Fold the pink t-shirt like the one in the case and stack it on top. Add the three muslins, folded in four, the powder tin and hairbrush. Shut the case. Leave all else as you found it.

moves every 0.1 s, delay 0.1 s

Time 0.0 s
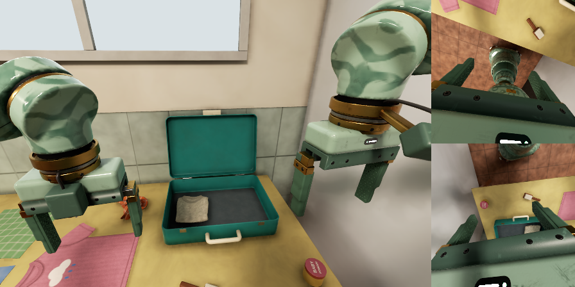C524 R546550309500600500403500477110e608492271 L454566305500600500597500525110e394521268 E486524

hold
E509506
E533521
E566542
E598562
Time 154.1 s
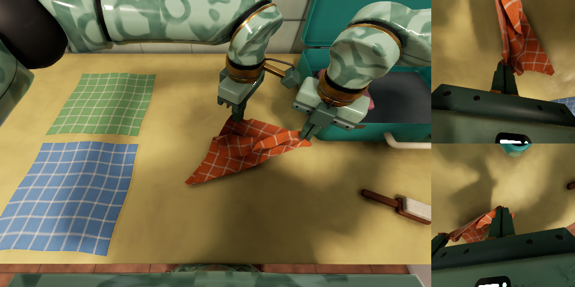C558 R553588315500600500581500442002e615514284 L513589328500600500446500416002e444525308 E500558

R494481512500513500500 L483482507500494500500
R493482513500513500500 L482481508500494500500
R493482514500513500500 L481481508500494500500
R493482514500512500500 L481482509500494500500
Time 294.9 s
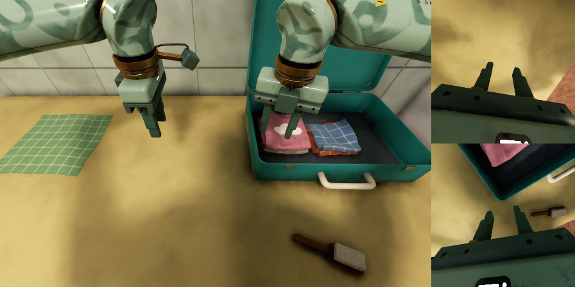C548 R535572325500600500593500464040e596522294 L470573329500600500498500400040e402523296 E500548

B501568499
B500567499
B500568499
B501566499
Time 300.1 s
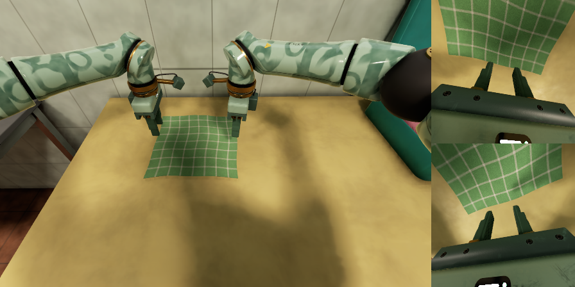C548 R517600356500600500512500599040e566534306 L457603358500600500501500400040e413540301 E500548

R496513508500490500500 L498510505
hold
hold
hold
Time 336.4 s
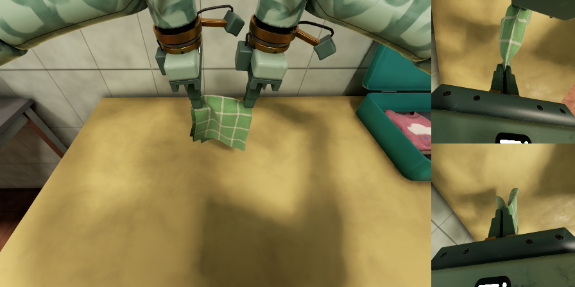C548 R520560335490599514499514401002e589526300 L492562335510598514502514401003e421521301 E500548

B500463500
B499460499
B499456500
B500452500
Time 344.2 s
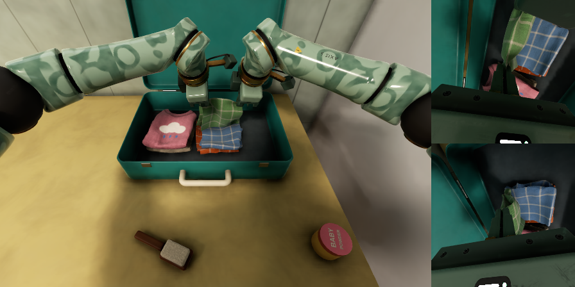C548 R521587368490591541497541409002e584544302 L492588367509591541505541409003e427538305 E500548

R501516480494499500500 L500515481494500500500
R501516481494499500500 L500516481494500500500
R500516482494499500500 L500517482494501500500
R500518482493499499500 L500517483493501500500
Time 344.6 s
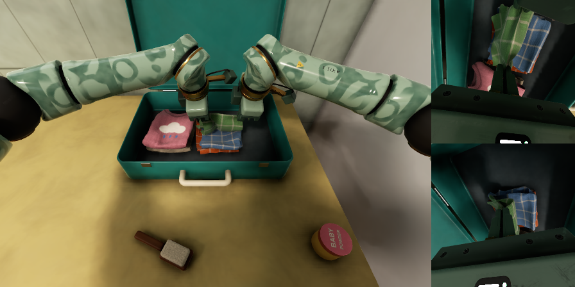C548 R521594359489594532498532405002e587548301 L492595359509594532505532405003e425542304 E500548

R500519483493499499500 L500518484492501500500
R500519485492500500500 L500520485492501500500
R500520487491500500500 L500521487492501500500
R500519489491499500500 L500520489491501500500
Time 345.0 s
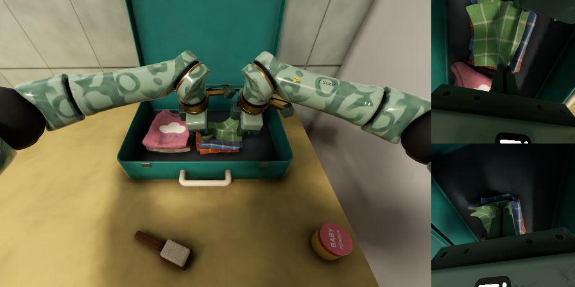C548 R521602353490597523498523403002e587551301 L492603353510597523503522403003e425545304 E500548

R500512493494499500500 L500511493494501500500
hold
hold
hold
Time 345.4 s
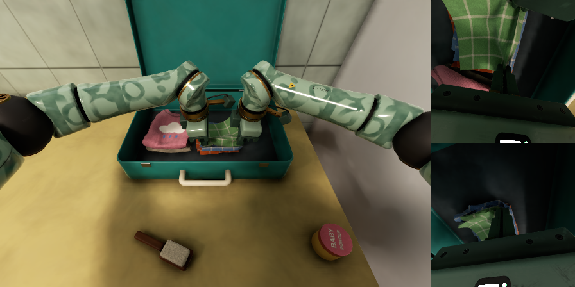C548 R521607350489598514499514401002e586553300 L492608350510598514502514401003e426548304 E500548

R501499494500500500532 L500499494500500500530
R501499489 L500499489
R500499491 L500499491
hold
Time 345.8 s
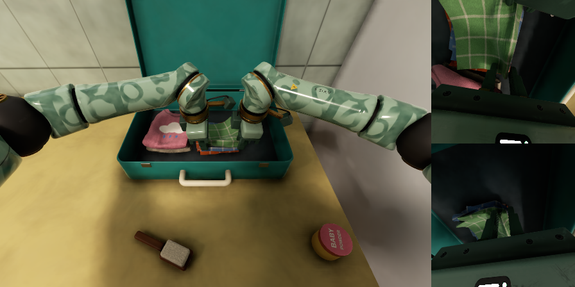C548 R521607347489598514500514401034e587553300 L493608347510598514502514401033e424548304 E500548

hold
hold
hold
hold
R501490498 L499490498499500500500
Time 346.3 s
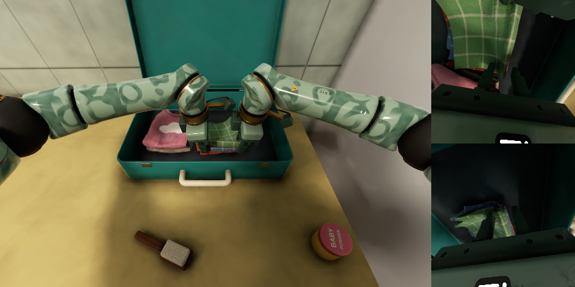C548 R521607347489598514499514401034e587553300 L493608347510598514502514401033e424548304 E500548

R502481497499500500500 L499481497499500500503
R501477496 L499477496499500500500
R501478496499500500500 L499477495
R501478496498500500500 L500479496498500500500
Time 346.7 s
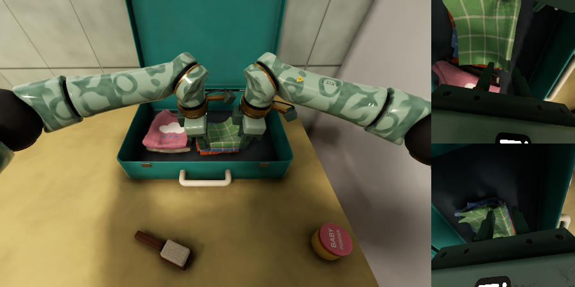C548 R522599346489599513500513401034e589548300 L492600346510599513502513401036e423543304 E500548

R500478496 L500478496
R499478496499499500500 L500478496499500500500
R500478496498499500500 L500478496499500500500
R500478496 L500478496498500500500
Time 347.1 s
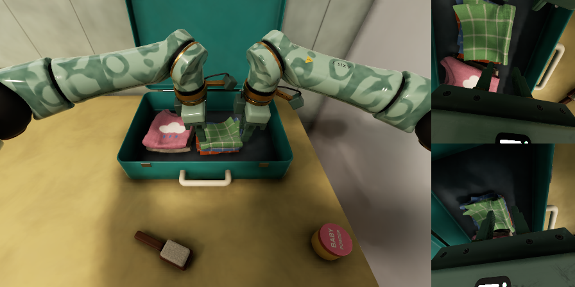C548 R522590344489599510500511401034e589542301 L492591344510599511502511401036e423537304 E500548

R500480497499500499500 L500480496
R500488498 L500487497499501500500
hold
R500499499
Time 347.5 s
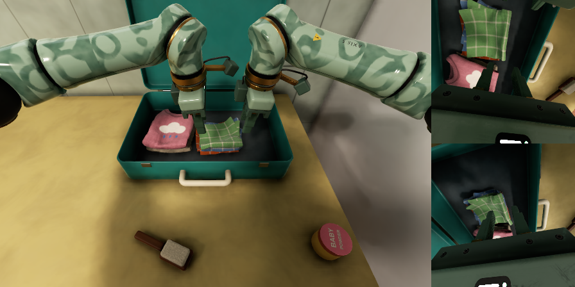C548 R522583343490599509500509400034e588539301 L492584343511599509502509400036e423534304 E500548

hold
hold
hold
R500500500 B500504500
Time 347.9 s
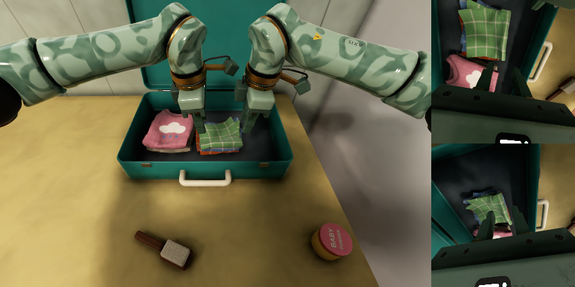C548 R522583343490599509500509400034e588539301 L492584343510599509502509400036e423534304 E500548

B501516501
B501531502
B502542502
B502546503
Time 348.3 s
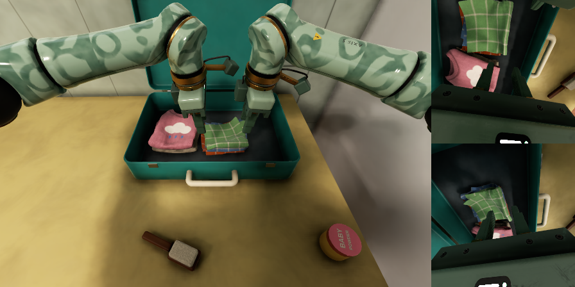C548 R522583343489599509500509400034e585539301 L492584343510599509502508400036e420534304 E500548

B502543503
B501533501
B501517500
hold
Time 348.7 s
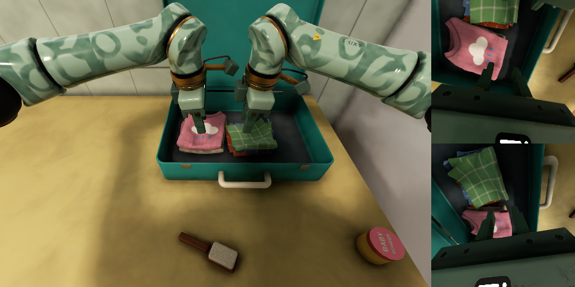C548 R522583343490599509500509400034e589539301 L493584343511599509502508400036e424534304 E500548

hold
hold
hold
hold
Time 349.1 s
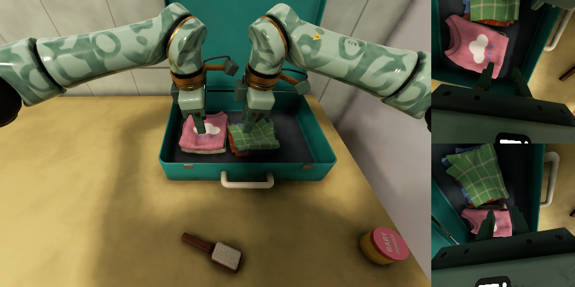C548 R522583343490599509500509400034e588539301 L492584343510599509502509400036e423534304 E500548

hold
hold
hold
hold
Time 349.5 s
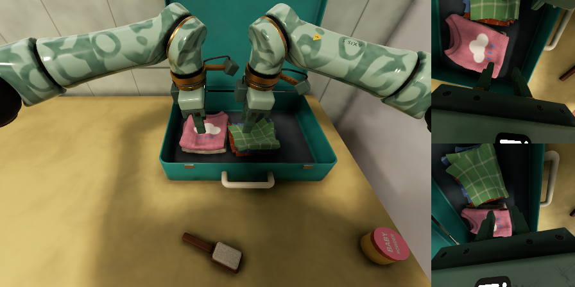C548 R522583343490599509500509400034e588539301 L492584343510599509502509400036e423534304 E500548

R500500499 L500500499
Re499499499 Le501499499
R500500500e499497497 L500500500e501497498
Re498496497 Le502496497
R500501499e498495496 L500501499e502496496
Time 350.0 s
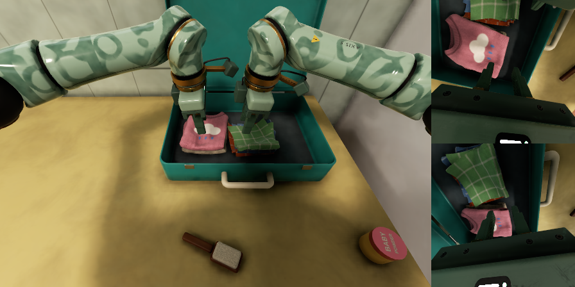C548 R522585344490599509500509400034e588540301 L492586344510599509502509400036e423535304 E500548

Re498493495 Le503494495
Re497492494 Le503493494
Re497492493 Le504492494
Re496491493 Le504491493
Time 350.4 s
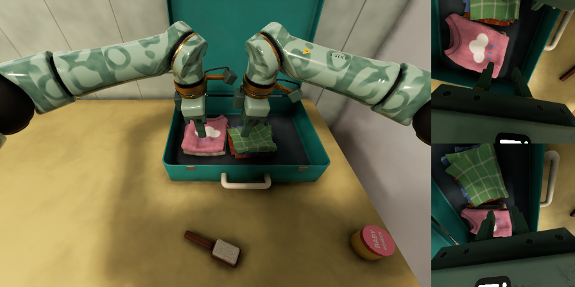C548 R522591347490599509500509400034e587543302 L492592347510599509502508400036e425539305 E500548

Re496491493 L500501500e504491493
Re496491493 Le505491493
Re496490493 Le505491493
R500499499e496490493 L501499500e505490493
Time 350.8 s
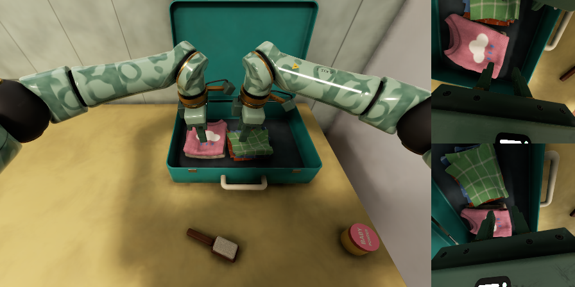C548 R522601352490599509500509400034e585548303 L492602351510599508501508400036e427544306 E500548

Re495491494 Le505491494
Re496491494 L500499499e504492494
R500499500e496492495 Le503492495
R500498500e496493495 Le503493495
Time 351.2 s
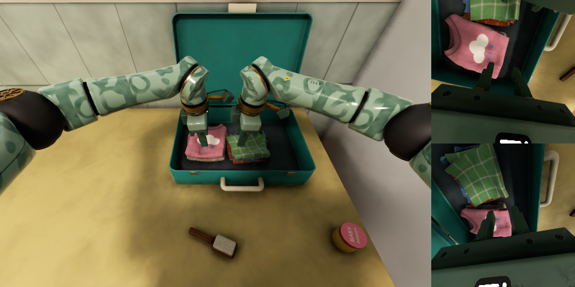C548 R522610355490599509500509400034e582553304 L492611355510599509501508400036e430548307 E500548

Re497494496 L500499499e503495496
L500498500e502496497
R500499499 Le501497498
hold
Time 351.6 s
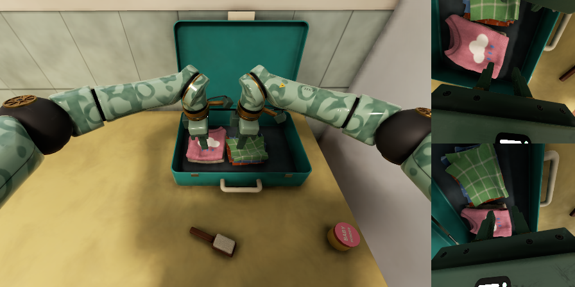C548 R522615357490599509500509400034e581555304 L492616357510599509501509400036e431551307 E500548

R500498500
hold
hold
hold
R511498489500500499506 L500498489500501500500
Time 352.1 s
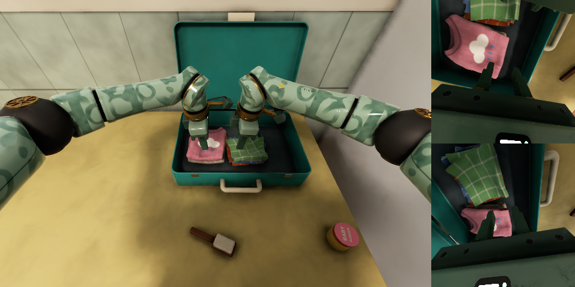C548 R522615357490599509500509400034e581555304 L492616357510599509501509400036e431551307 E500548

R523498480499500498511 L500499480500503501500
R528498476499500497500 L501499477499504501500
R527498476499500497505 L501499477499504501503
R526499476498500497500 L500500477499505501500
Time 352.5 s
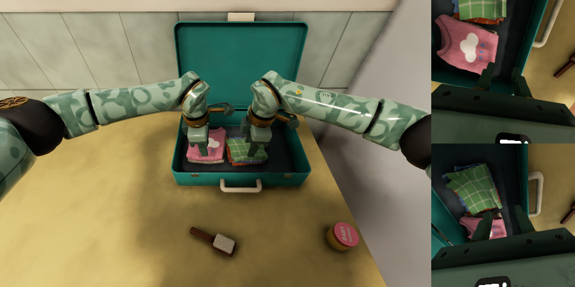C548 R533614348494599508501508400050e594554300 L492616347509599508496508400039e426551307 E500548

R526499477498500497504 L501500477499504501500
R526499477499501497500 L501500477499504502500
R526499476499501497505 L501500477499504502500
R526499476498500497500 L501500477499504501500
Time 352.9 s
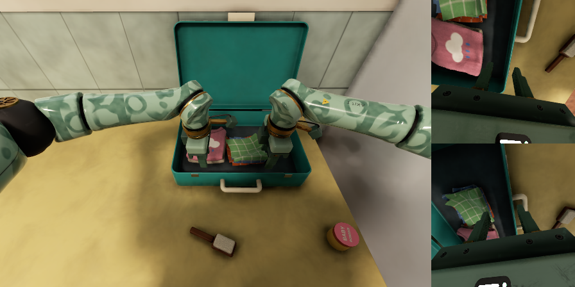C548 R542614339498600507500507400059e602553296 L493616339508599506490507401039e424551306 E500548

R525499477498500496504 L501500477499504501500
R525499477498500496500 L501500478499504501500
R525499477498500497505 L501500478499504501503
R525500477499500497500 L501501478499504501500
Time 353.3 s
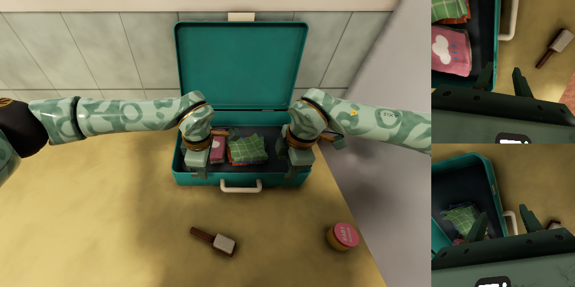C548 R554614329503600505501505400068e612551289 L494616329507600505484506401041e422551306 E500548

R525500477499500497504 L501501478499504501500
R524500478498500497500 L501501478499504502500
R523501478498501497504 L501502478500505502500
R523503478499501497500 L502504478500505501500
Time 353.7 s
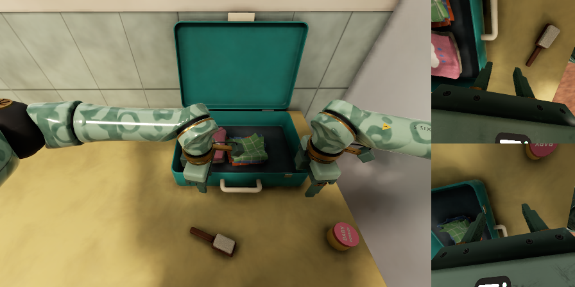C548 R566614318507600503500503400076e623549279 L494617318505600504476505403042e421551305 E500548

R523505477499500496504 L502507478499504501500
R523508478499500496500 L502510478499504501500
R523510478499500497504 L502512479499505501500
R523512478499500497500 L502515479499505501500
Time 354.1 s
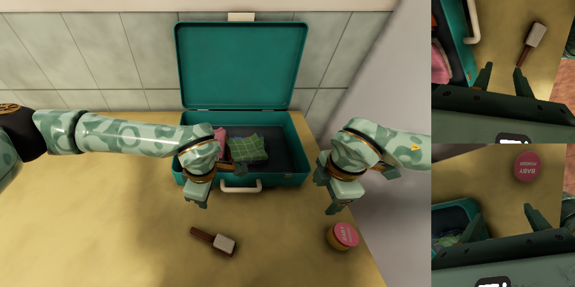C548 R575617309512599503500503400084e628549272 L495621309504600503471503404042e422553305 E500548

R522513478499500496504 L502516478499504502500
R522514478499500496500 L502517478499504502500
R522516478499500497504 L502519479499505501500
R522516478499500497500 L503519479499504501500
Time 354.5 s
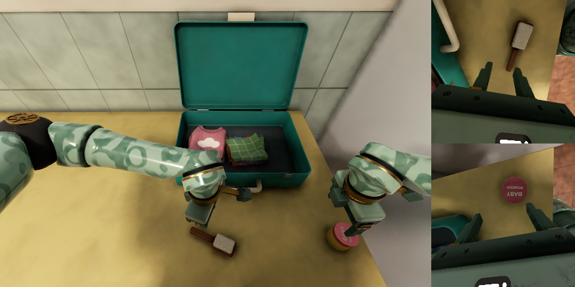C548 R585624299517598501501501400092e633549262 L496629300501600501464501407042e425558305 E500548

R520515479499501497500 L502518480499504501500
R512509488 L501511488
hold
hold
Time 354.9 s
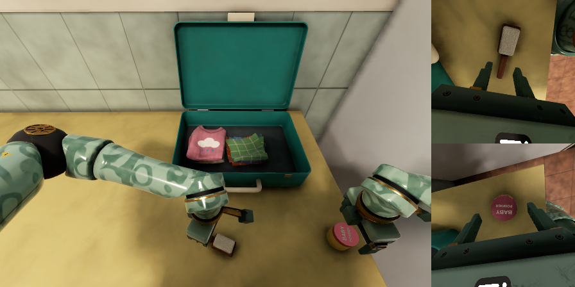C548 R592629293520598500500500400092e636549254 L497635293500600500459500409042e427563304 E500548

hold
hold
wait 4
R501507499500500500497 L497508500
R503514498 L494516500500500500496
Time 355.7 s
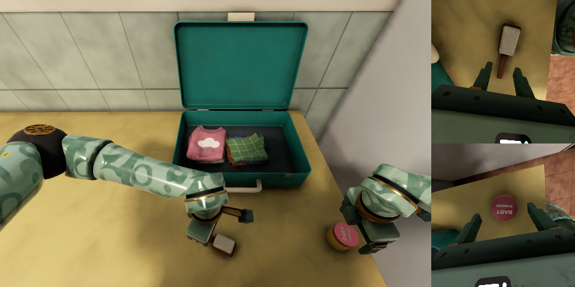C548 R592629293520598500500500400092e636549254 L496635293500600500460500409042e427564303 E500548

R503516498 L495517500
R502516499500500500497 L496516499
R501517500 L498515499
R500517500 L499514500
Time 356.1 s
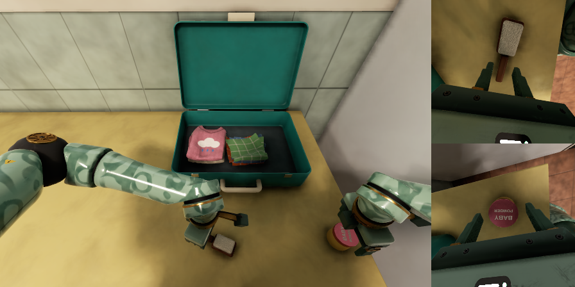C548 R593637292520598500500500400086e635552255 L494643293500600500460500409038e426568302 E500548

R499517499e497505506 L500513500
R500516499e497504506 L500512499500500500497
R500509500 L500506499
R500502500500500500497
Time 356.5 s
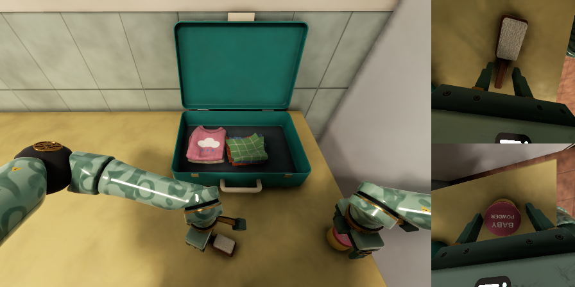C548 R593644292521598500500500400086e634554258 L494649293500600500460500409035e426571300 E500548

hold
hold
hold
hold
R500500499500500500493 L500500500500500500493
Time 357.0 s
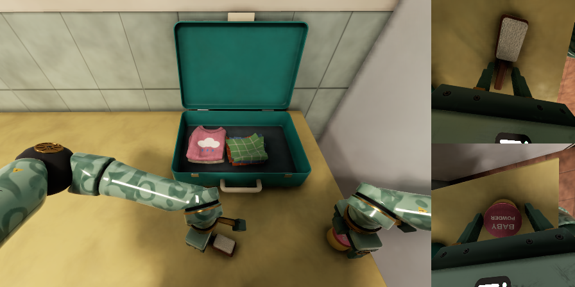C548 R593645292520598500500500400083e634554258 L494649293500600500460500409035e426571300 E500548

hold
R500500500500500500493 L500500500500500500493
R499499500
R499499500500500500493 L500499499500500500497
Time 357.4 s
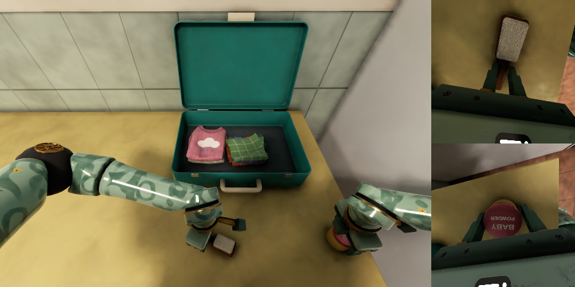C548 R593645292520598500500500400069e634554258 L494649293500600500460500409021e426571300 E500548

hold
R500500499500500500493
hold
R500500499500500500493
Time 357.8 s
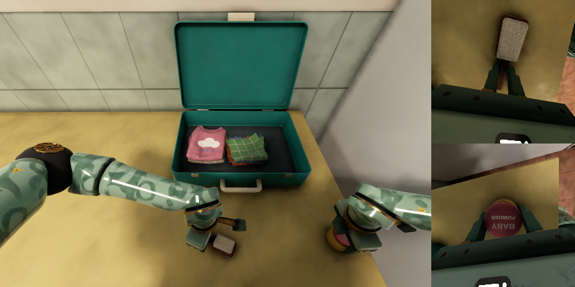C548 R593645292520598500500500400061e634554258 L494649293500600500460500409018e426571300 E500548

R500500500500500500504 L500500500
L500500500501500500493
hold
L500500500500500500500
hold
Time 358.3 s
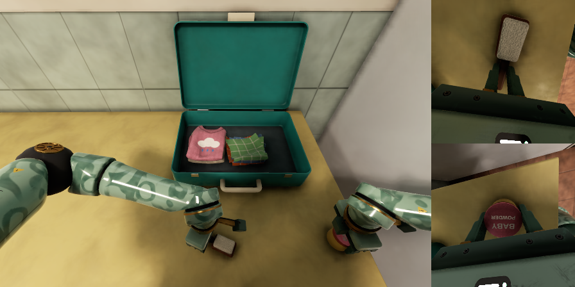C548 R593645292520598500500500400061e634555258 L494649293500600500460500409017e426571300 E500548

L499500500500500500493
L499500500500500500504
hold
hold
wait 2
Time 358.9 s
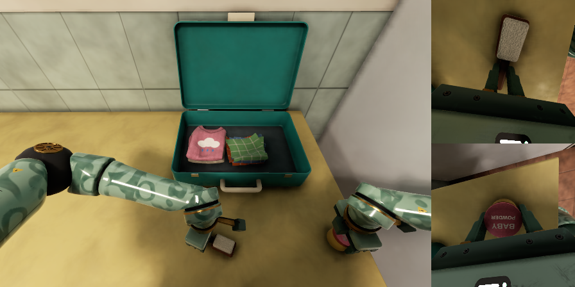C548 R593645292520598500500500400061e634555258 L494649293500600500460500409017e426571300 E500548

R500487501 L500490500e501491504
R499475502 L500480500
R497473503 L500477500500499500500
R495474504 L500479501
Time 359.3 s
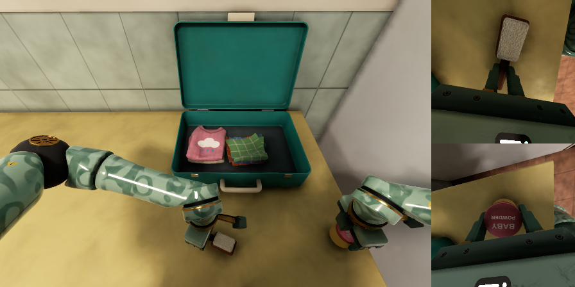C548 R592636293520598500500500400061e635551256 L494642294500600500460500408017e425566302 E500548

R494476507 L500480502500498500500
R494478511 L499481503500498500500
R491479516 L499482506500497501500
R489478524 L499482509500496501500
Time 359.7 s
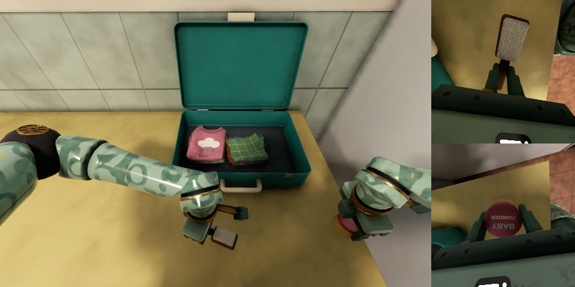C548 R590627297520598500500500400061e635549258 L494635295500600500463500407017e425563303 E500548

R487480530 L500482513500496500500
R486481534501500499500 L499483516500496500500
R485484536 L499485518500496500500
R484488537 L499487519500496500500
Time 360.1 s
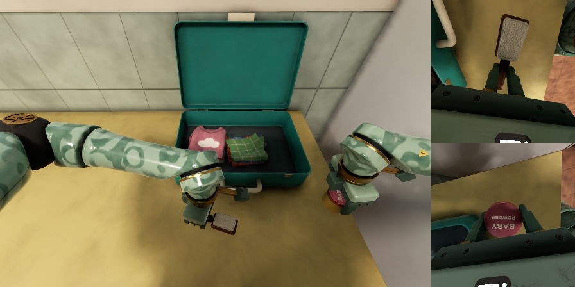C548 R584619311521598500500500400061e630548268 L494627301500600500469500405017e424558305 E500548

R485492536e480496529 L499488520500496500500
R485496536 L499490521500495500500
R485499537 L500491523500495499500
R485500538 L499493525500494499500
